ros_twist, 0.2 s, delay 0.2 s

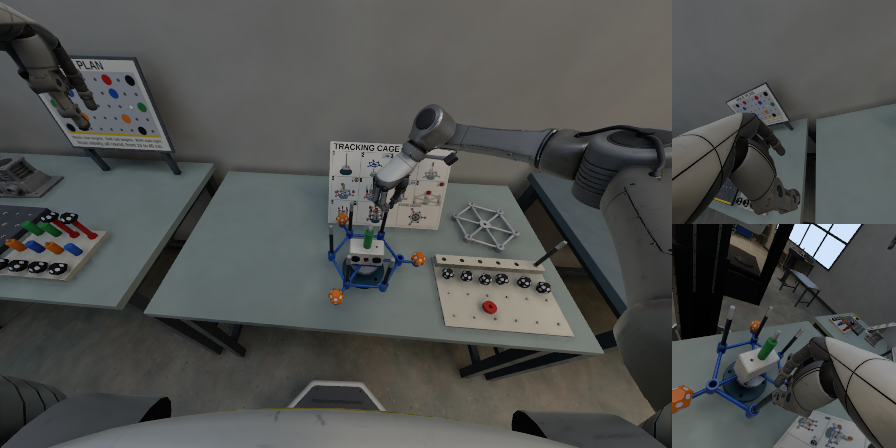R 616 -134 996, -3 -5 -100, -45 89 -3, 1, tips 17 43 134, 26 63 134, 6 56 130, -11 43 72. L 503 418 1312, 0 0 -100, -87 -49 0, 35, tips 13 -16 134, 16 -87 136, 7 -47 80, -11 -43 71. Base. Camera 133 4 1485, 64 2 -77, 3 -100 0

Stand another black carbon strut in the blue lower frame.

right_twist: {linear: {x: -0.002, y: 0.000, z: 0.001}, angular: {x: 0.00, y: 0.00, z: 0.00}}
right_gripper: {position: 0.003}
right_thumb: {thumb_x: -0.003, thumb_y: -0.016, thumb_z: 0.003}
right_index: {index_x: 0.002, index_y: 0.015, index_z: 0.002}
right_middle: {middle_x: 0.000, middle_y: 0.012, middle_z: 0.002}
right_ring: {ring_x: 0.000, ring_y: 0.000, ring_z: 0.000}
left_twist: {linear: {x: 0.000, y: 0.000, z: 0.000}, angular: {x: 0.00, y: 0.00, z: 0.00}}
left_gripper: {position: 0.035}
left_thumb: {thumb_x: 0.000, thumb_y: 0.000, thumb_z: 0.000}
left_index: {index_x: 0.000, index_y: 0.000, index_z: 0.000}
left_middle: {middle_x: 0.000, middle_y: 0.000, middle_z: 0.000}
left_ring: {ring_x: 0.000, ring_y: 0.000, ring_z: 0.000}
cmd_vel: {linear: {x: 0.000, y: 0.000}, angular: {z: 0.00}}
